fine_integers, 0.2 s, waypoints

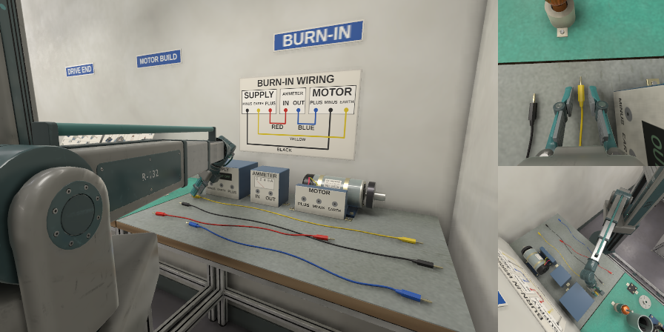R 208 789 31, -45 38 -81, 64 77 0, 25. Base. Camera 238 -257 337, 17 97 -19, 99 -17 0
20773,78927,3050,-8635,-23816,-2822,2541,0,0,0

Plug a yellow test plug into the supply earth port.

20773,78928,2288,-8637,-23814,-2822,2539,-5,5,-1
